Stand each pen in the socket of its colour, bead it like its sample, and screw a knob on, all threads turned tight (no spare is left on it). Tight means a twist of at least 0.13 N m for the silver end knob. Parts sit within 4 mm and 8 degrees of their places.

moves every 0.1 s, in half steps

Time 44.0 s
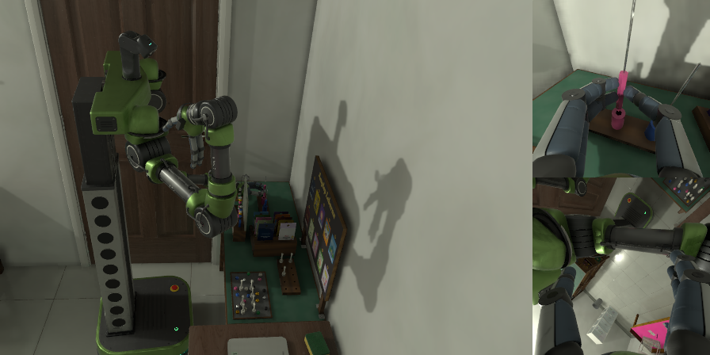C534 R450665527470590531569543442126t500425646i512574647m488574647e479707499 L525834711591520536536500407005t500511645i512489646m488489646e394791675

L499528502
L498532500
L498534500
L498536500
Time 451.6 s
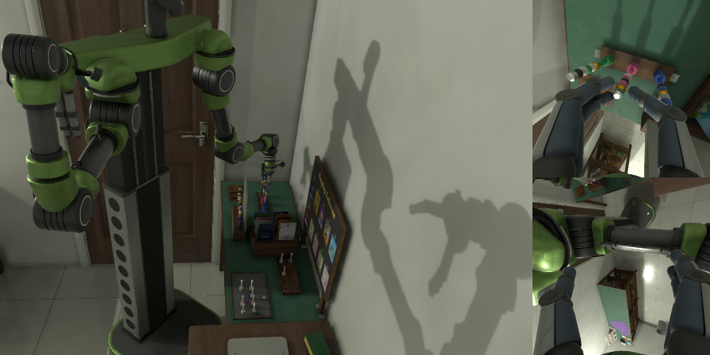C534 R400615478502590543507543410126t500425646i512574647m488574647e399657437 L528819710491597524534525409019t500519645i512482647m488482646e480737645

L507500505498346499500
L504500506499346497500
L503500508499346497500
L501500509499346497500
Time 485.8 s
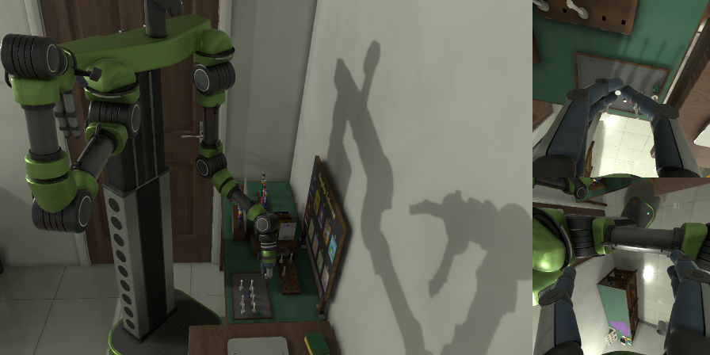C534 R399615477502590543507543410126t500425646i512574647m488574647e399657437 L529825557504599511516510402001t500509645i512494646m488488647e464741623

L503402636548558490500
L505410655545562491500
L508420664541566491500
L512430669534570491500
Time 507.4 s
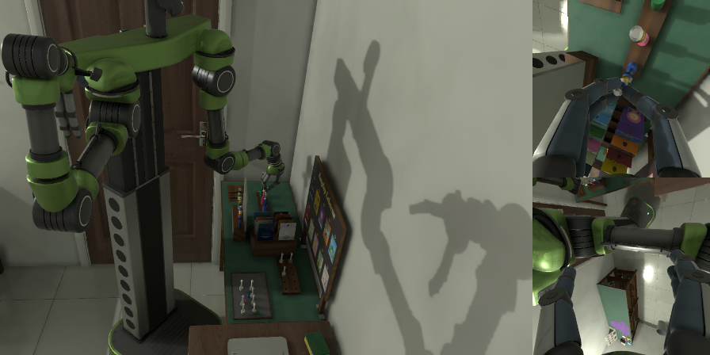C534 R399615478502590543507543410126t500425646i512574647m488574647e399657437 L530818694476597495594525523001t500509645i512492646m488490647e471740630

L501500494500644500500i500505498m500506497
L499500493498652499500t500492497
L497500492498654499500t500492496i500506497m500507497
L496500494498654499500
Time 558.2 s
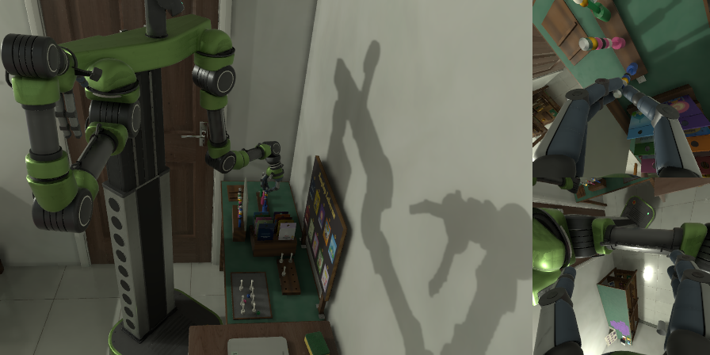C534 R399615478502590543507543410126t500425646i512574647m488574647e399657437 L530819693480597515578525443004t500510646i512495645m488484648e473740632

L493500495497636501500t500496499i500501500m500505500
L493500497497636501500t500498500i500496502m500508498
L492500499497636501500i500495502m500511496
L491500501498636499500t500499500m500515494
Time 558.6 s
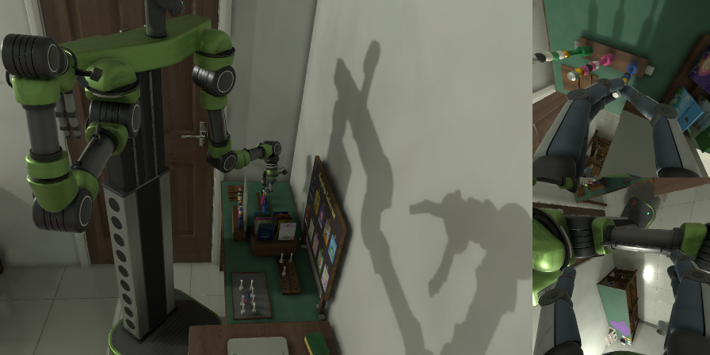C534 R399615478502590543507543410126t500425646i512574647m488574647e399657437 L529819693495597525518525405001t500509646i512495645m488487648e474740633

L490500502498636499500i500494502m500518492
L490500502499630502500i500493503m500519491
L492500503499610502500t500497498i500493503m500517491
L495500502499584502500t500496497i500497501m500509495
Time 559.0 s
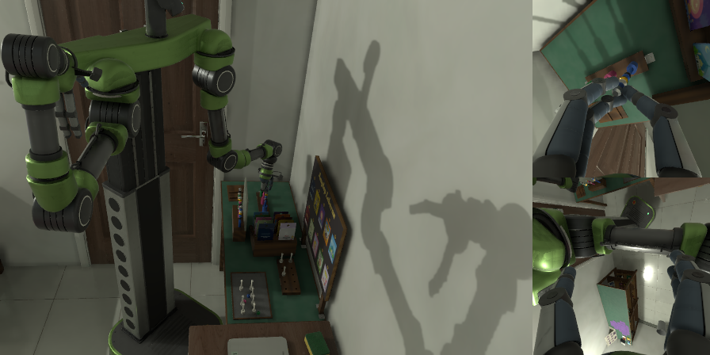C534 R399615478502590543507543410126t500425646i512574647m488574647e399657437 L528819693511597523459525412000t500510646i512488648m488502642e474740633

L497500503499552502500t500498499i500503499m500495503
Lt500499500i500505498m500491505
Li500507497m500490505
Li500510495m500487505
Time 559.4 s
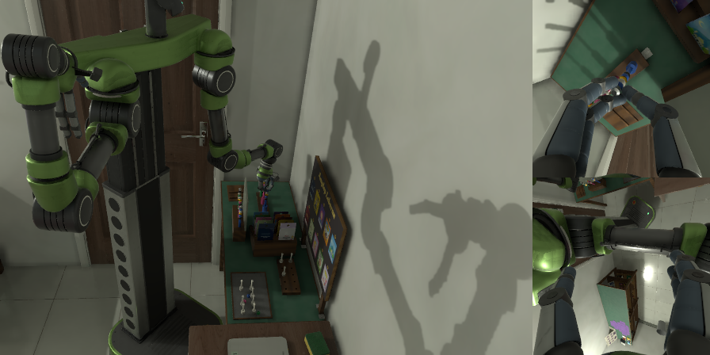C534 R399615478502590543507543410126t500425646i512574647m488574647e399657437 L528819693516597519435525428000t500509646i512488648m488501643e474740634

Li500514494m500479507
Li500516493m500477508
Li500519491m500477507
Li500521490m500477507
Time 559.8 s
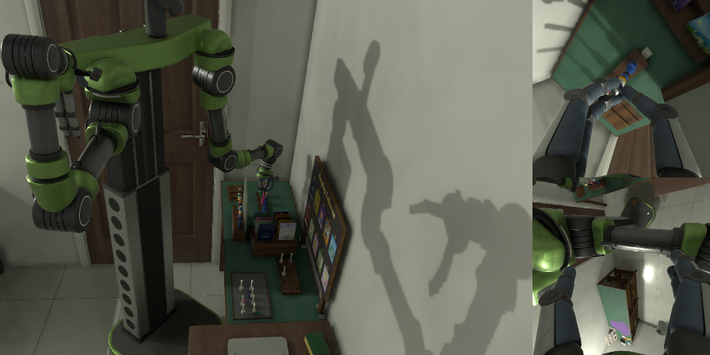C534 R399615478502590543507543410126t500425646i512574647m488574647e399657437 L528819693516597519435525428000t500509646i512493646m488493646e474740634

L499502502i500515493m500482505
Li500497502m500504499
Lt500502499i500486505m500513495
Lt500510500i500478505m500504496
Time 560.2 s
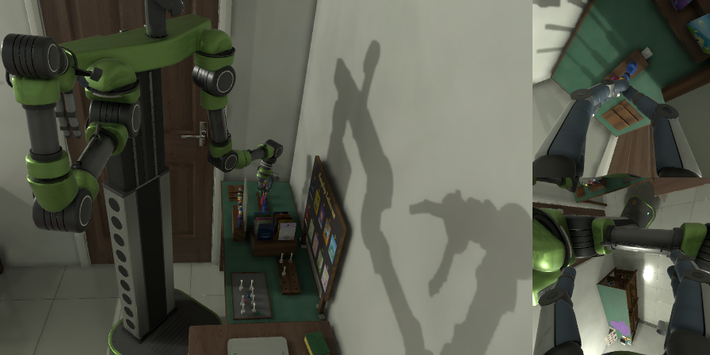C534 R399615478502590543507543410126t500425646i512574647m488574647e399657437 L528819693516597519435525429002t500510646i512499643m488483649e474740634

Lt500510500
Li500487501m500495499
Li500495500m500497500
Li500499500
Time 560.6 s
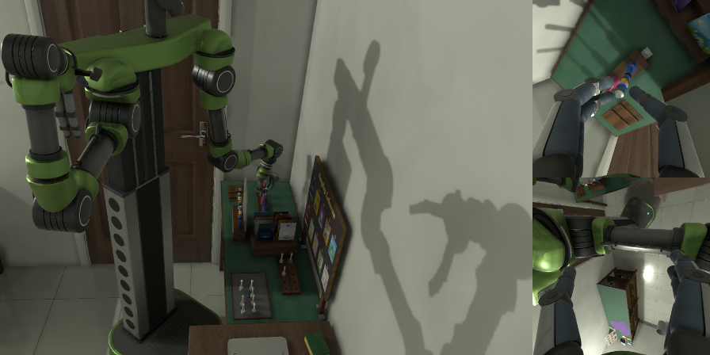C534 R399615478502590543507543410126t500425646i512574647m488574647e399657437 L528819693516597519435525428022t500520646i512481647m488481647e474740634

hold
hold
Lt500489500i500511500m500511500
hold
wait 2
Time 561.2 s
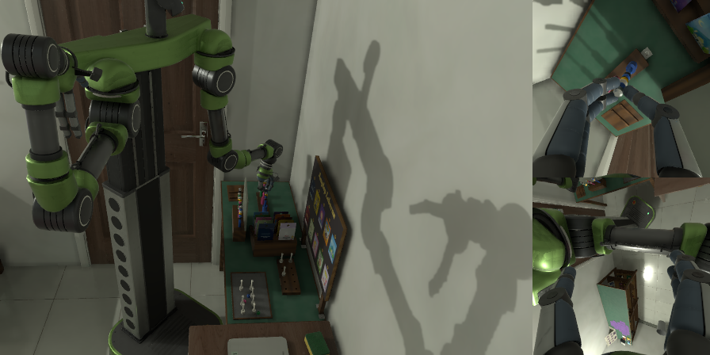C534 R399615478502590543507543410126t500425646i512574647m488574647e399657437 L528819693516597519435525428003t500511646i512491647m488490647e474740634

Lt500496499i500504499m500505499
Lt500494498i500505499m500506498
Lt500493498i500506499m500508498
Lt500492497i500507498m500508497
Lt500491496i500508497m500509496
Lt500491496
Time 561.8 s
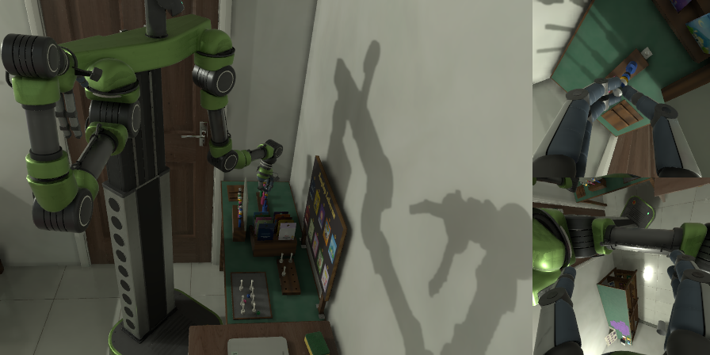C534 R399615478502590543507543410126t500425646i512574647m488574647e399657437 L528819693516597519435525428000t500509646i512491647m488494646e474740634

hold
hold
L498500504498516499500
L498500506498538499500
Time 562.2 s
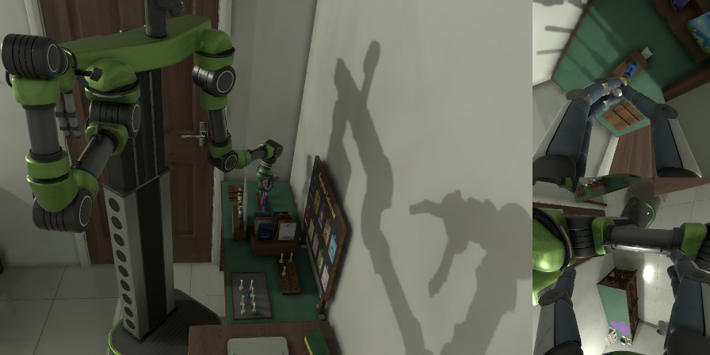C534 R399615478502590543507543410126t500425646i512574647m488574647e399657437 L528819693517597518432524431000t500509645i512491647m488494646e474740634

L497500507498572499500
L497500507498600499500
L496500509500622500500
L496500509500632500500t500501500i500501499m500497501
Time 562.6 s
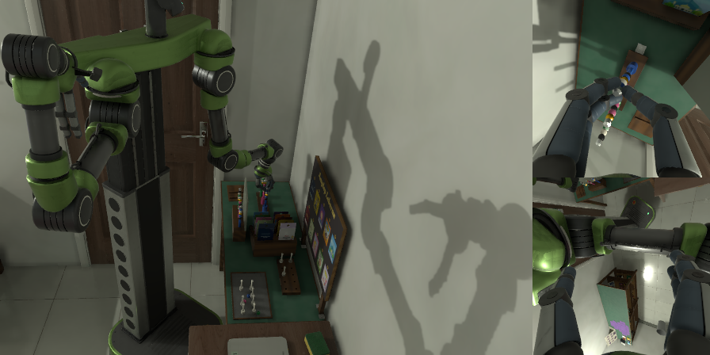C534 R399615478502590543507543410126t500425646i512574647m488574647e399657437 L528819694524597506407525474000t500509645i512491647m488496645e475740634

L498500510500634500500i500502498m500494502
L500500511501636503500i500503497m500490503
L501500509501636503500t500498500i500507496m500488504
L502500510501636503500t500496499i500508495m500491502
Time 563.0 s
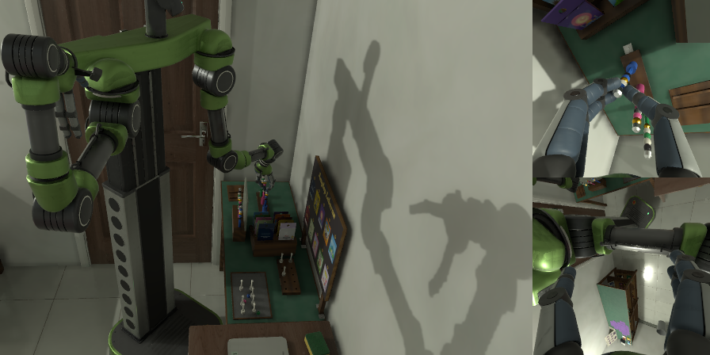C534 R399615478502590543507543410126t500425646i512574647m488574647e399657437 L528819695522597488413525544004t500510646i512493645m488486649e474740633

L502500510500636500500t500495499i500508497m500500499
L505500509500636500500t500495499i500504500m500506498
L505500509502636501500i500499503m500509498
L507500505502636501500t500498498i500494504m500514496
